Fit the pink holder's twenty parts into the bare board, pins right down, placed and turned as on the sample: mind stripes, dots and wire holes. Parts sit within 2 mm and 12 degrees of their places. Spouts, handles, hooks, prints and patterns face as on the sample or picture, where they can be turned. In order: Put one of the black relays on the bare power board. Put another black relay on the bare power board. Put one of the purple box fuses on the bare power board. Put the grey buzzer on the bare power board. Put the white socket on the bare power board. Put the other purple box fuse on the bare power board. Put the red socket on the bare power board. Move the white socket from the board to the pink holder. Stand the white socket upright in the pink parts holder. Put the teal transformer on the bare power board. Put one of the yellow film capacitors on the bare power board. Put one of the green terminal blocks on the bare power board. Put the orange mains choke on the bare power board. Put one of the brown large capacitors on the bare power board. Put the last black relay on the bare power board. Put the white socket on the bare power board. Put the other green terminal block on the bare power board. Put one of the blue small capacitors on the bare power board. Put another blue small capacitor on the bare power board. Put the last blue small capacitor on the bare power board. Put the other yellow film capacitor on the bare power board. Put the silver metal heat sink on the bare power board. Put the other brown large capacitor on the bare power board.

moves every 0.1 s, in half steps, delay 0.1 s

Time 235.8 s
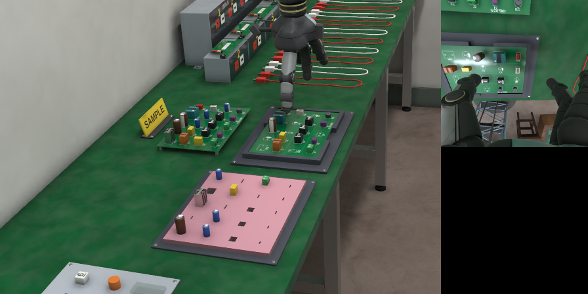C527 R529664638502600504536495593135t500419676i530624657m500578678r470625657e566504575

R477502430t500507500m500490500
R476504428t500507500m500490500
R476502428t500507500m500489500
R478502427498500501500t500507499m500489500
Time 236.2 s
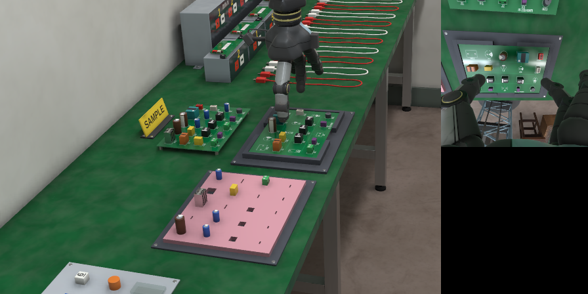C527 R524664622501600504536496593111t500429676i530624657m500563678r470625657e566502565

R478502427t500508499m500489500
R476502428t500508500m500489501
R476502428498500501500t500508500m500488500
R478502427t500509500m500488500
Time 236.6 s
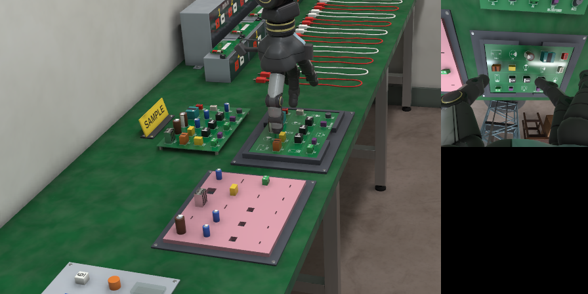C527 R519665607501600503536497593090t500437676i530624657m500550678r470625657e566501557

R479502429496498501500t500510500m500488500
R478502427t500510500m500489500
R476502428t500509500m500488500
R476502428t500509500m500488500
